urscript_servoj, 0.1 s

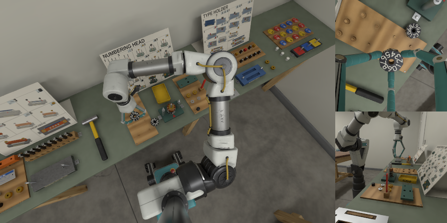R joints 132 19 -105 98 -58 84 65, 439 51 148, 0 -1 -100, -99 -14 0, 45, tips 0 -28 199, 25 15 199, -26 15 199. Torso joints 251. Camera 142 -24 869, 34 -13 -93, -35 -94 0
servoj([2.3109, 0.3230, -1.8411, 1.7147, -1.0077, 1.4594, 1.1362])
rq_move(189)
set_thumb([0.000, -0.028, 0.199])
set_index([0.025, 0.015, 0.199])
set_middle([-0.026, 0.015, 0.199])
set_torso([0.251])

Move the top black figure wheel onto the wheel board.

servoj([2.2532, 0.2428, -1.8654, 1.7048, -1.0522, 1.3781, 1.1891])
rq_move(211)
set_thumb([0.000, -0.013, 0.195])
set_index([0.003, 0.002, 0.192])
set_middle([-0.004, 0.003, 0.192])
